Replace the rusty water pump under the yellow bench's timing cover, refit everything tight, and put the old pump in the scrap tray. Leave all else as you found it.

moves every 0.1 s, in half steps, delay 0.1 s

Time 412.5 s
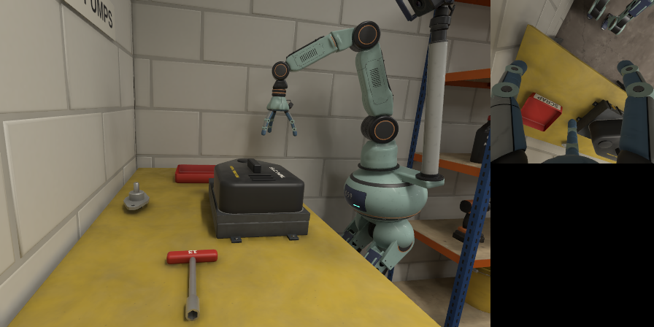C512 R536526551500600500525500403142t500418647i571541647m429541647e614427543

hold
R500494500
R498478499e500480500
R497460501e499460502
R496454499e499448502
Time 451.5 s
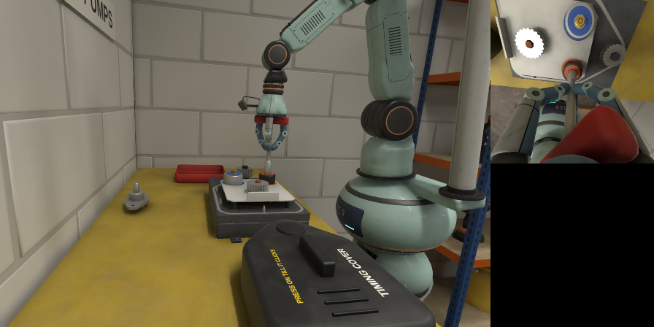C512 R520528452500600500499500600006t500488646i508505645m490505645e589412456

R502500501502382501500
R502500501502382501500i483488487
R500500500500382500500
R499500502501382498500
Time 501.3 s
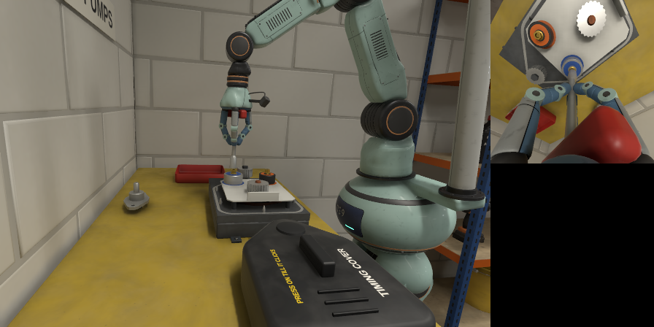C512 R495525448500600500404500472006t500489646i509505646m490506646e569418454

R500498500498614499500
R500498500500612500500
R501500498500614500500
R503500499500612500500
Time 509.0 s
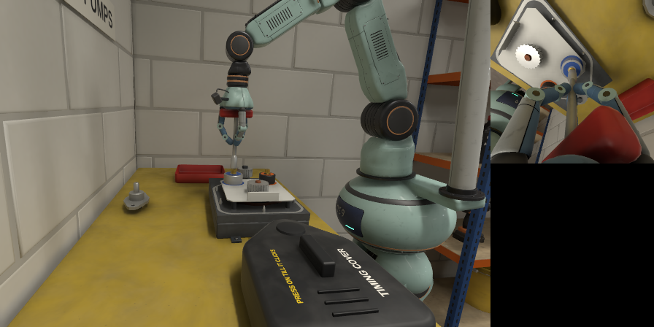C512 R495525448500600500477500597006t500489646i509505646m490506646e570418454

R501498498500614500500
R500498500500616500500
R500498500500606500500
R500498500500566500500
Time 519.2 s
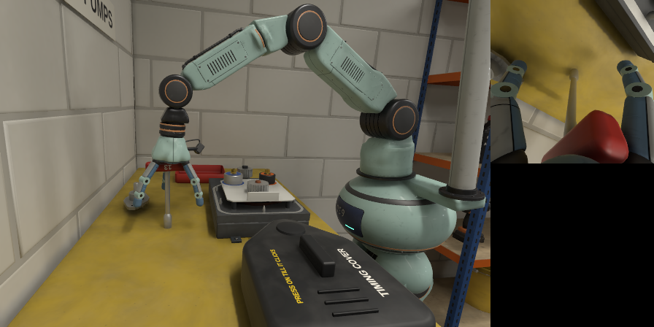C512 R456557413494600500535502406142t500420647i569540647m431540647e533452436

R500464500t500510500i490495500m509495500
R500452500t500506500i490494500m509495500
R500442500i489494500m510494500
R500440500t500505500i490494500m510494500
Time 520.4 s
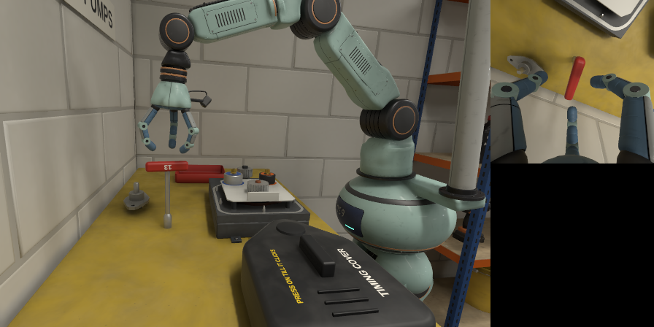C512 R457525414494600501499501400063t500452647i530517637m469518638e542439439

R535496531496570499500t500512489i491495497m509495496
R536500532497568498500t500512488i494497499m508496499
R536500532497568498500t500511492i495497500
R536500532496570499500t500508496
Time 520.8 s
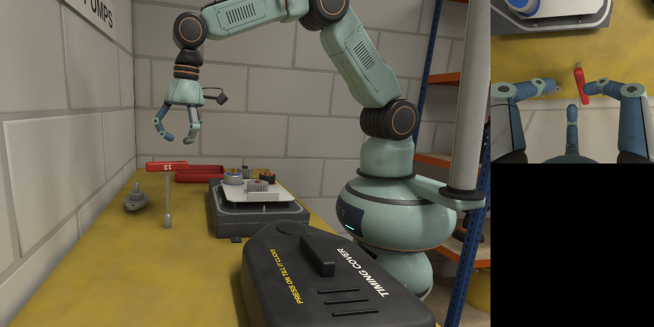C512 R465524421495600501449498414038t500467635i521512633m479512633e548433443

R535500534496568499500t500507499
R535500534497570498500t500505500
R535500531497568498500t500502500i500500499m501499499
R536500532497568498500t500503500m500500499
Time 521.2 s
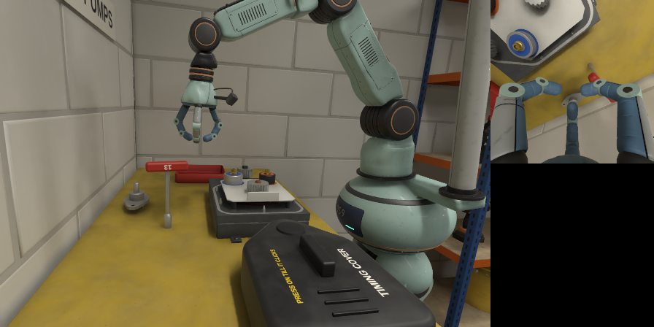C512 R473524428495600500412496452030t500476633i519511633m481511633e555427446

R535500534498568499500
R536500532498568499500
R536500532497568498500
R535500534497568498500m500500501
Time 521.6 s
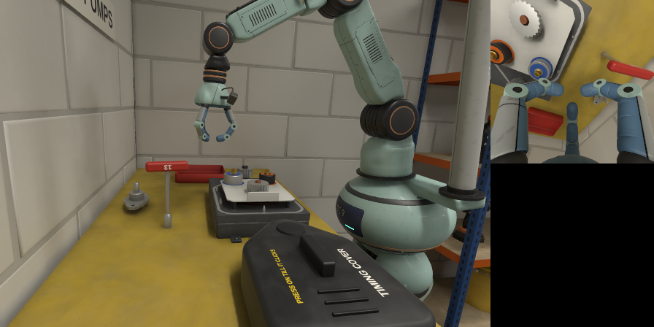C512 R481524435496600501400496502028t500478633i519511632m481511632e561423450

R536500532498568499500
R535500531498568499500
R531504529498568499500
R528508526498568499500
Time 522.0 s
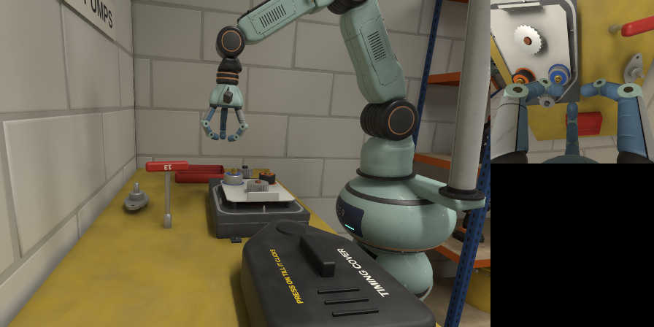C512 R489524442497600500415497552028t500478633i519511632m481511633e567420452

R524514521498568499500
R519522518498568499500
R515528513499566497500
R510534510499568497500
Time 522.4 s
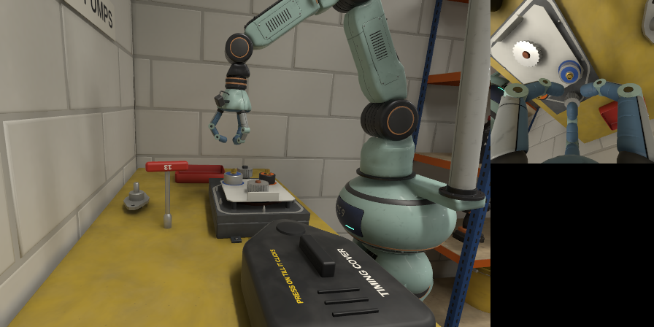C512 R494528447498600500452499588028t500478633i519511632m481511633e568419453

R505538506498568499500
R501544503500568500500
R500546500500566500500
R501548498500568500500
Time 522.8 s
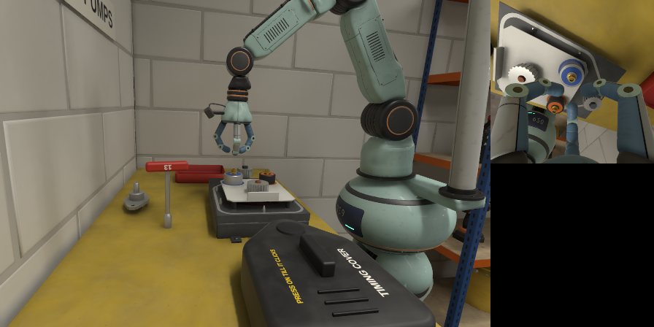C512 R495537448499600501502499600028t500478633i519511632m481511633e563422453

R500544500500558500500
R500540500500544500500
R500530500500526500500
R500524500
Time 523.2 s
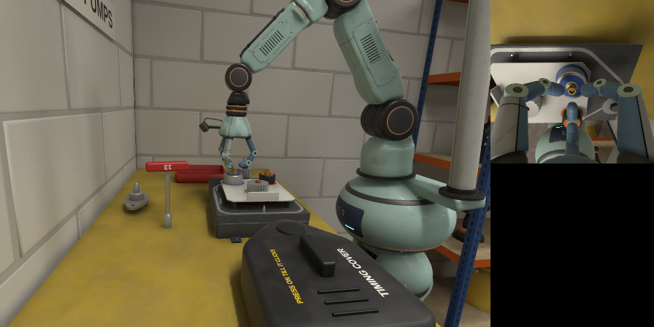C512 R495546448500600501540499592028t500478633i519511632m481511633e558425452

R500514500
hold
hold
R500500500500502500500t500503500i499499501m502498500
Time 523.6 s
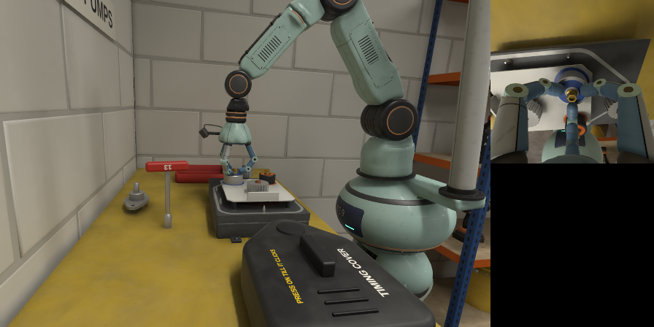C512 R495549448500600501541499591028t500478633i519511632m481511633e557425452

R498500499500504500500t500505500i496498501m505497500
hold
Rt500504500i495497500m505497500
Rt500504500i495497500m505497500
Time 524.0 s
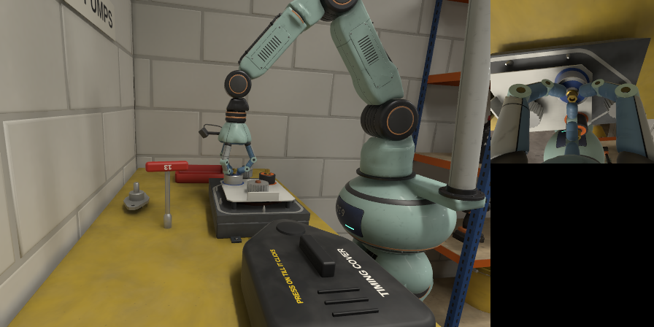C512 R495549448500600501543499590020t500483633i516510633m485509633e557425452

Rt500504500i495497500m505497500
Rt500504499i495497499m505497499
R500500500500492500500t500505499i495497499m501500499
R500500500500454500500t500502498i496498497m504498497
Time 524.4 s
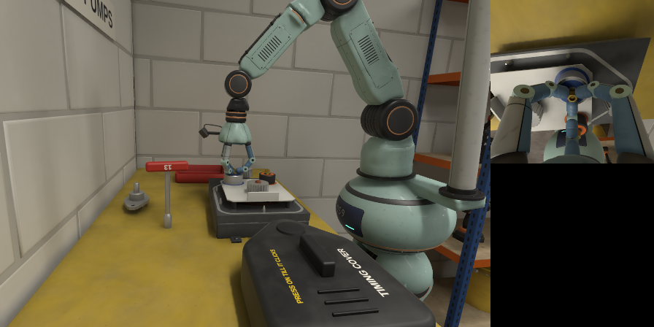C512 R495549448500600501542499591011t500486633i512507634m488507634e557425452

R500500500500414500500t500507495i490494492m511494492
R500500500500396500500t500509492i487492488m516492488
R500498500500392500500t500509493i488492489m514493489
R498498499501392498500t500506495i491495493m510495493
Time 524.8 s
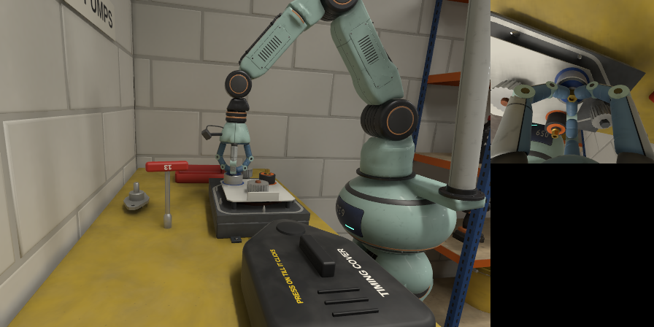C512 R495549448500600501480499598009t500487633i511506633m489506633e557425452

R498498499501390498500t500503497i495497496m506497496
R498498499500392500500t500502498m505497497
R500498500500390500500t500503498i496498497
R500498500500392500500
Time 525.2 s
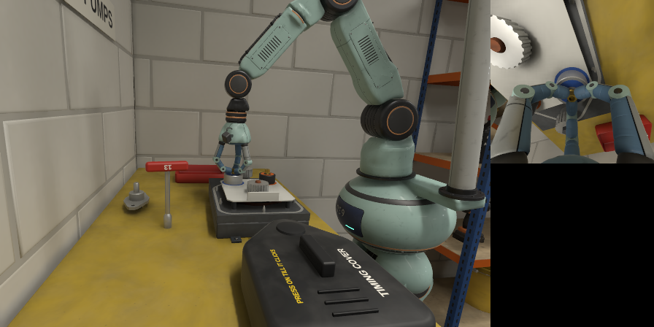C512 R495549448500600501415499552009t500487633i511506633m489506633e557425452

R500498500501392498500
R500498500501394498500
R500498500500390500500
R500498500500390500500
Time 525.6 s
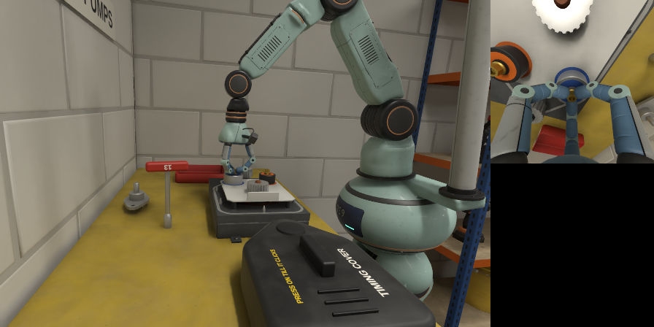C512 R495549448500600501404500473009t500487633i511506633m489506633e557425452

R500498500500390500500
R498498499501390498500
R498498499503390499500
R498498499502392501500
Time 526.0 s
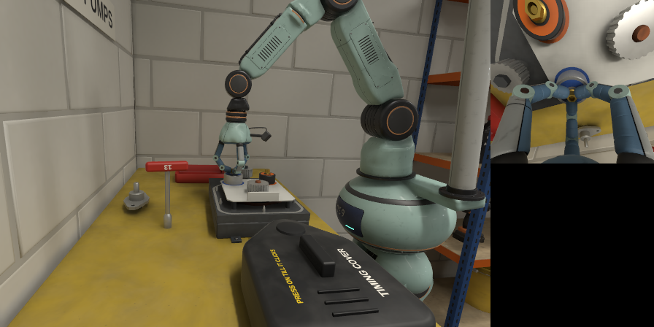C512 R495549448500600501456501410009t500487633i511506633m489506633e557425452

R497498501500392500500
R497498501500392500500
R498498499500392500500
R498498499501392498500
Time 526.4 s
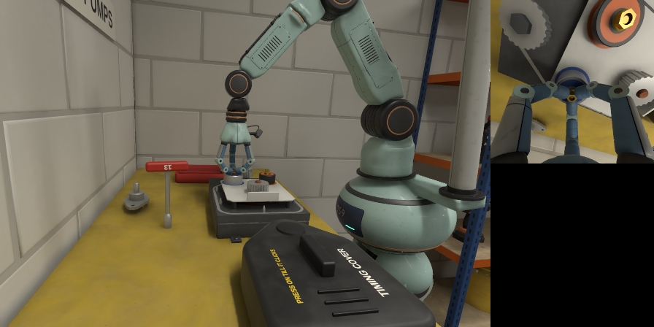C512 R495549448500600500535500406009t500487633i511506633m489506633e557425452

R500500500501400498500
R500500500500436500500
hold
Ri495498496m505498497
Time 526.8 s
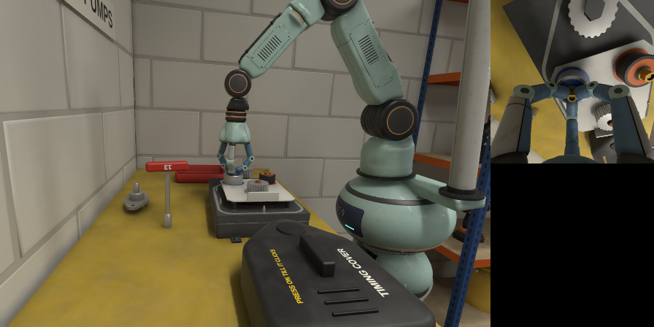C512 R495548448500600500581500442009t500487633i511506633m489506633e557425452

hold
R498498499
R500482500500506500500
R499462502500518500500
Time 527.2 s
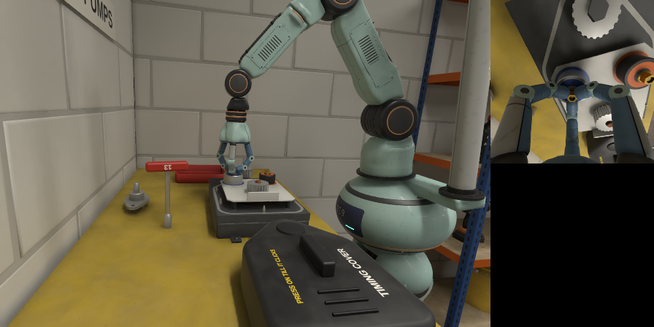C512 R495548448500600500581500441009t500487633i511506633m489506633e558425452

R495444507500550500500
R489436519500580500500
R474454548500596500500
R459480574500602500500
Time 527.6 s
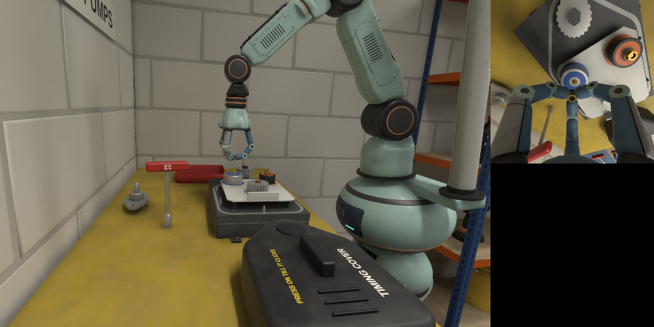C512 R493536451500600500548501412009t500487633i511506633m489506633e562422455

R450498587500604500500
R449504589500606500500
R458520575500604500500
R469542556502602501500m504497498
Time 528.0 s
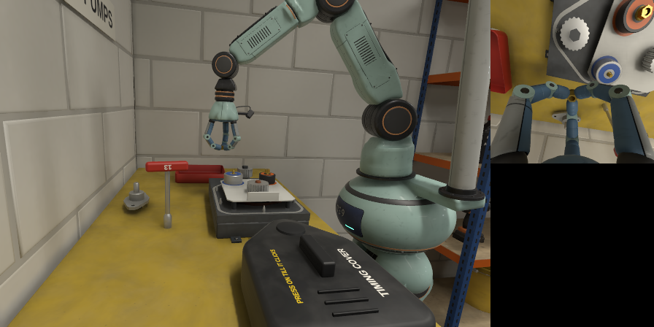C512 R483536469500600500470500405009t500487633i511506633m489506633e554427461

R483568532502602501500
R491588513501604503500
R498590503501594503500
R500582500500580500500
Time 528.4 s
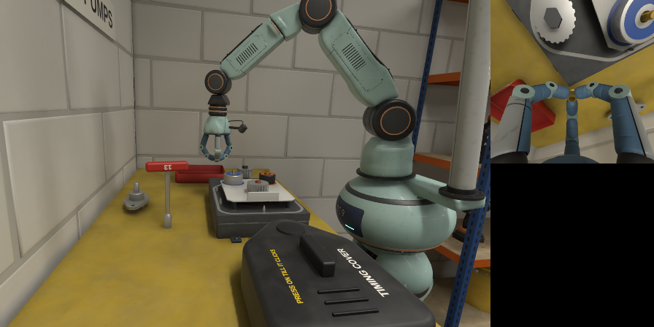C512 R479551476500600501412500452009t500487633i511506633m489506633e544435464

R500558500500550500500
R500536500501520503500
R503516499501504503500i494499497
hold
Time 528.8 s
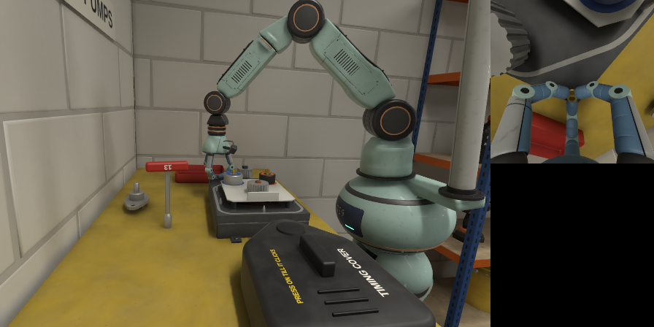C512 R479562476500600501402500481009t500487633i511506633m489506633e540439465

hold
hold
Rt500502499i497499499m502499499
Rt500501500i499500500m501500500
Rt500498500i502501500m498501500
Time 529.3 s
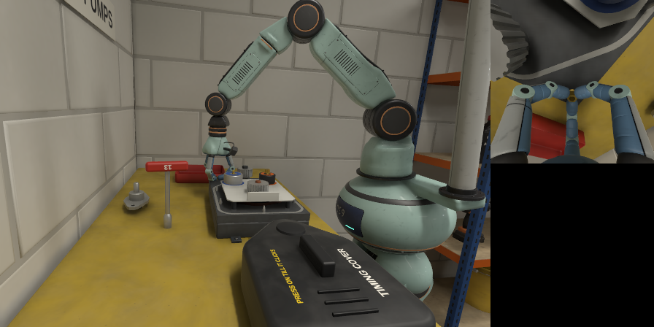C512 R479563476499600501402500482010t500487633i511506633m489506633e540439465

Rt500495500i504502500m496502500
Rt500490501i509505500m491505500
Rt500490501i509506500m491505500
Rt500491500i509505500m492505500
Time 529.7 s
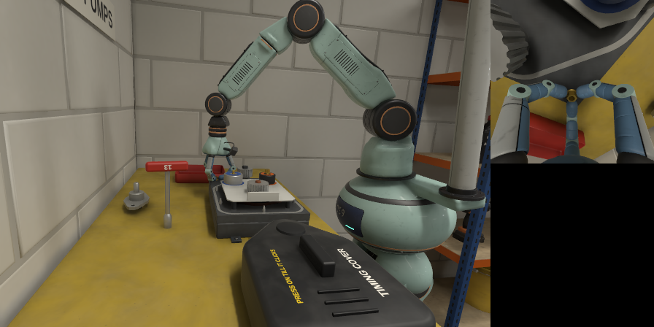C512 R479563476499600501402500482024t500480632i517510632m482510633e540439465

Rt500493500i505503500m497502500
Ri500500501m501500500
Rt500500501
Rt500508498i495497497m506497497
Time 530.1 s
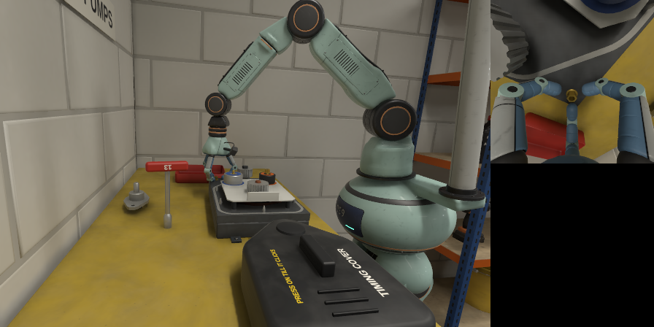C512 R479563476499600501402500482033t500473632i521512632m480511632e540439465

Rt500513495i489494493m511494493
Rt500516492i484491488m516491488
Rt500498502i502502503m497502503
Ri508504506m491505506
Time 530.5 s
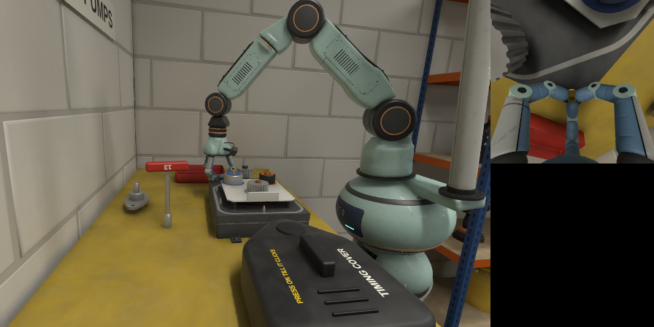C512 R479563476500600501402500482010t500486628i511507627m490506627e540439465

Rt500490505i510506507m489506507
Rt500496502i505503503m494503503
Ri501501501m499501501
hold
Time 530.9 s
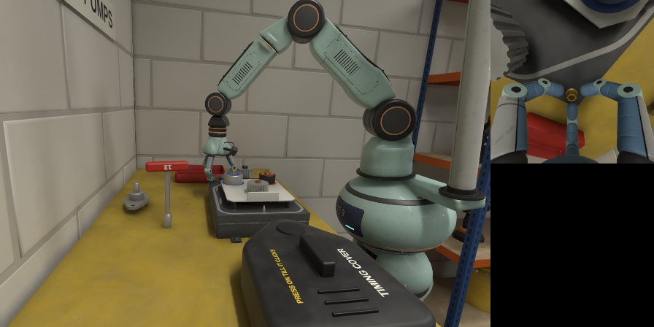C512 R479563476499600501402500481029t500478633i519511633m480511633e540439465

R498492499500504500500
R498474499500508500500
R500444500500528500500
R502414501498556499500
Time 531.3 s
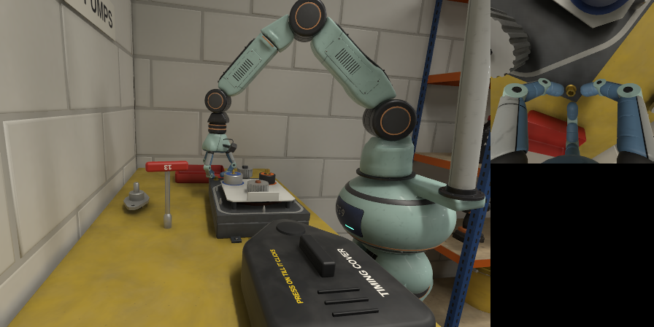C512 R479556476499600501400500492029t500478633i519511633m481511633e544436464

R509400497498580499500
R523402487500596500500
R551426472500600500500
R581460453498600499500
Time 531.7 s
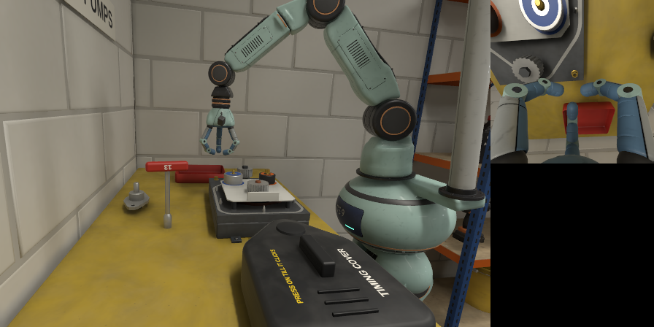C512 R483538474499600501412499548029t500478633i519511633m481511633e553428463

R600486443498600499500
R608498438500598500500
R610502439500598500500
R606506442498596499500
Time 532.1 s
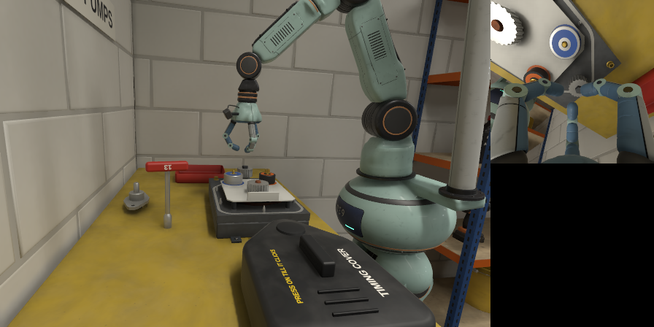C512 R508535459499600501478498598029t500478633i519511633m481511633e575416456

R583526453497592501500
R548558472497584501500
R517568490498562499500
R501554498499532497500
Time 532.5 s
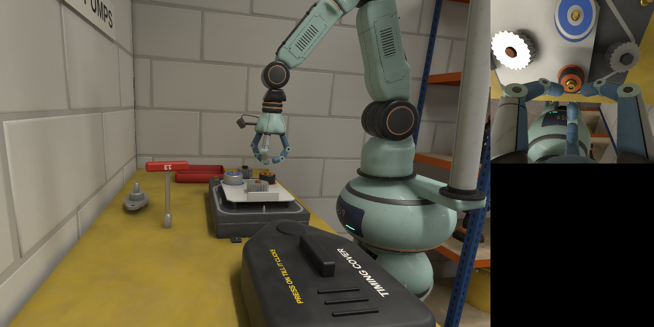C512 R520545453499600501537499593029t500478633i519511633m481511633e576415455

R500532500
R502512501500502500500
hold
hold
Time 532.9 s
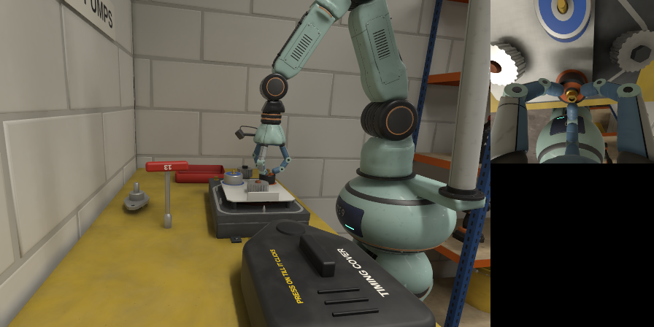C512 R520549453500600501542499591029t500478633i519511633m481511633e573417455

hold
hold
R501500498499504502500t500506500i495497500m505497500
R499500497499508502500
hold
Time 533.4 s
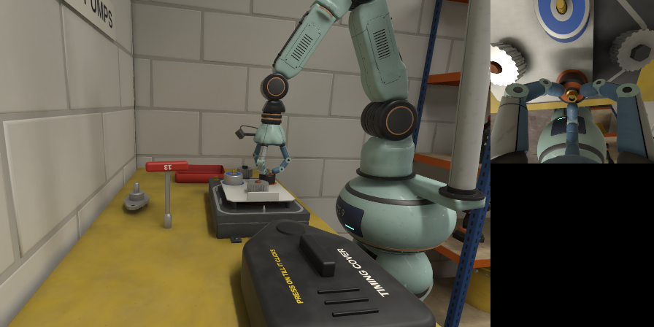C512 R520549452499600501544500590021t500482633i516510633m484510633e573417455

Rt500504500i495497500m505497500
Rt500504500i495497500m505497500
Rt500504500m505497500
Rt500504499i495497499m500499499
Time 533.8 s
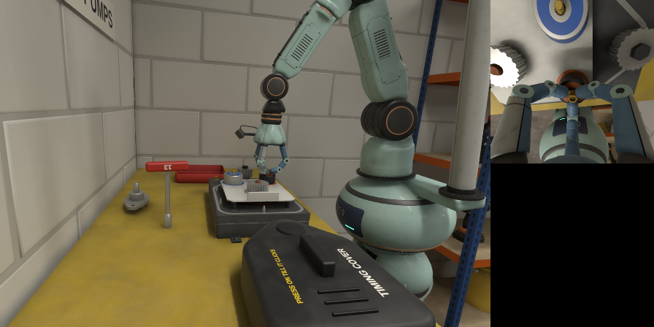C512 R520549452499600501545500589011t500486633i512507633m488507634e573417455

R500500500500492500500t500505500i499500499m500500499
R500500500501454498500t500504496i493496494m508495494
R500500500501414498500t500508493i488493490m514492490
R500500500500394500500t500506494i489493491m513493491
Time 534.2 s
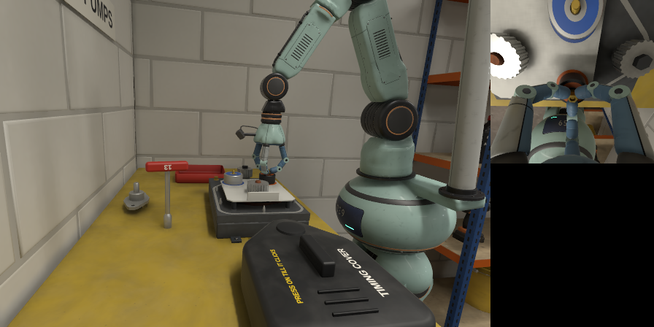C512 R520549452500600501513499599010t500488633i511506633m488507633e573417454

R500500500500392500500t500504497i493496495m508496495
R500498500500392500500t500503498i495498497m506497497
R500498500500392500500
R500500500500392500500
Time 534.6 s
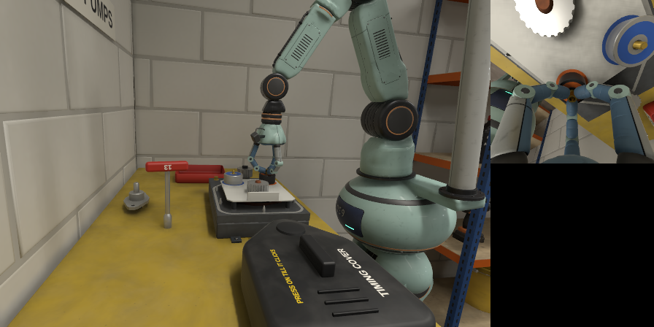C512 R521549452500600500436500577009t500487633i511506633m488506633e573417455

R500500500503390499500m506498497
R498500499503390499500
R498500499500392500500
R498500499500392500500
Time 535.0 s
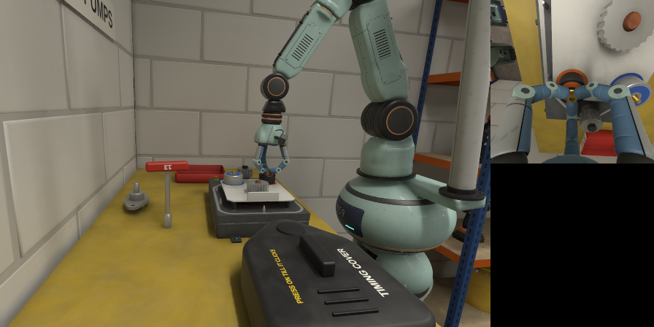C512 R521549452500600501400500504009t500487633i511506633m488506633e573417454

R498500499501392498500
R498500499501392498500
R498500499500392500500
R498500499500392500500
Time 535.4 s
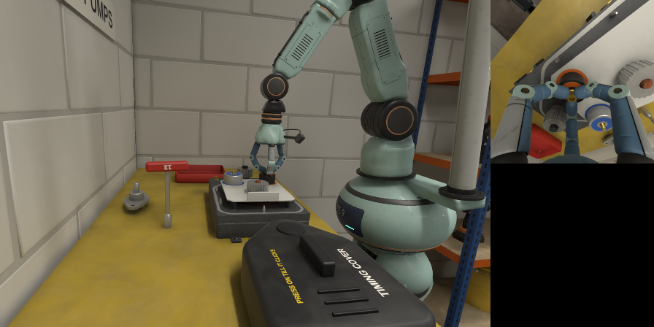C512 R521549452500600501422500438009t500487633i511505633m488506633e573417454

R498500499500390500500
R498500499500392500500
R498500499502390501500
R498500499503390499500
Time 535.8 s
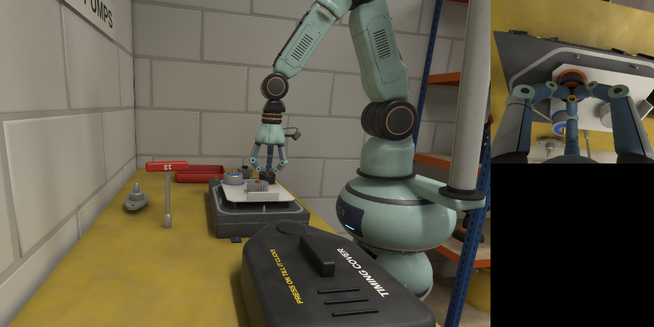C512 R521549452500600500504500400009t500487633i511505633m488506633e573417455

R498500499501392498500
R498500499500392500500
R498500499500400500500
R498500499500436500500
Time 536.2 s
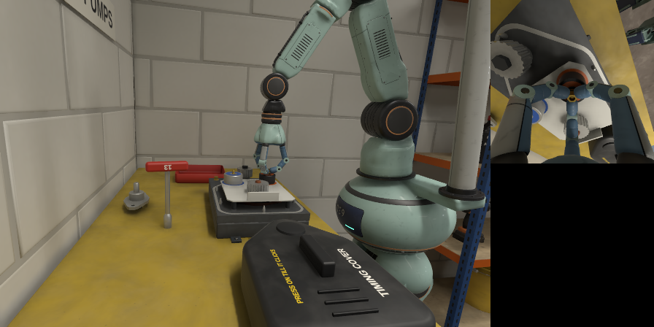C512 R521549452500600500574500433009t500487633i511505633m489506633e573417455

hold
hold
hold
R499484497502506501500
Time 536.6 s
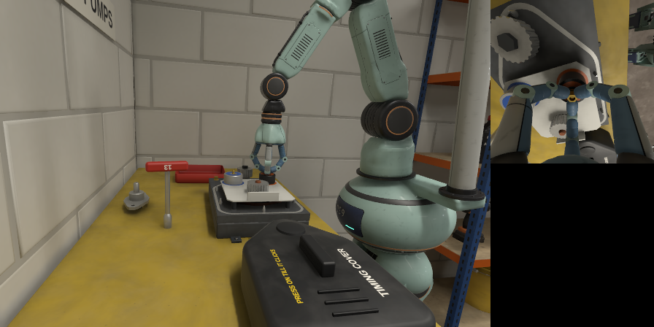C512 R521549452500600500581500441009t500487633i511505633m489506633e573417455

R500464500500518500500
R499444504500546500500t500504497m505498497
R503436514500576500500
R507452539500592500500
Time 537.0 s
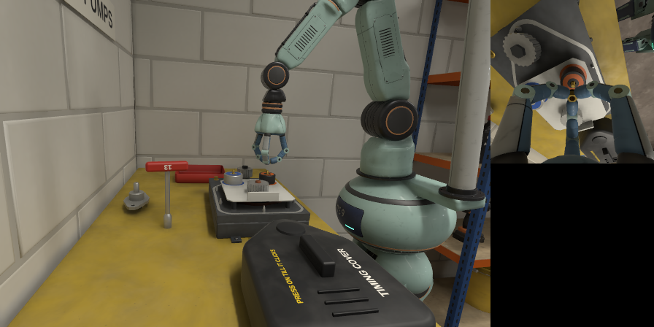C512 R521538454500600501557501418010t500487633i511506633m489506633e582414455

R509476564500598500500
R509492582498600499500
R510500587500600500500
R512506586500598500500
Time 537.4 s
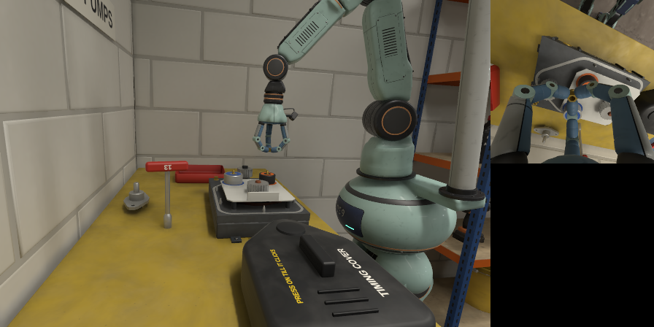C512 R523535470500600500485500401010t500487633i511506633m489506633e585413458

R511514576500598500500
R508532559503596499500
R504552539503596499500
R502570521500598500500
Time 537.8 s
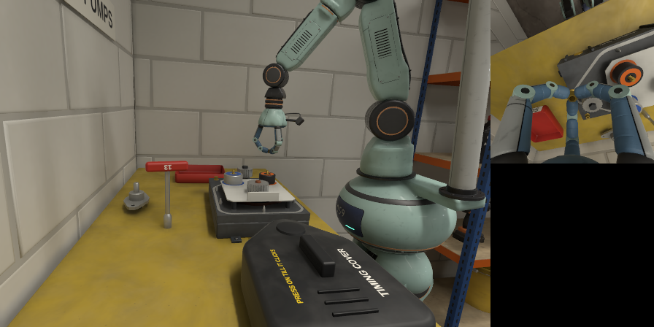C512 R525540482500600500428500430010t500487633i511506633m489506633e582414461

R500582507500596500500
R499582502502590501500
R500572500502576501500
R501550498499546502500
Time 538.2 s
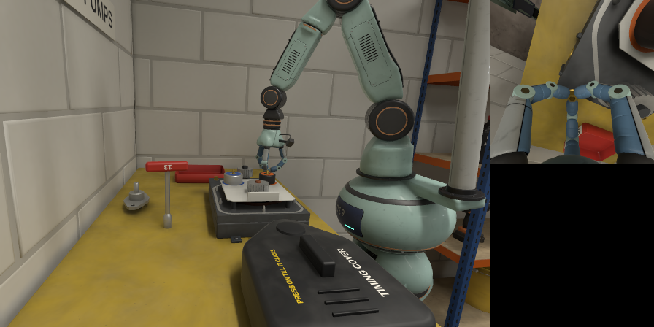C512 R525559484500600501400500499010t500487633i511506633m489506633e565421467

R501530498499518502500
R502514501i494499497
hold
R500502500m504498498
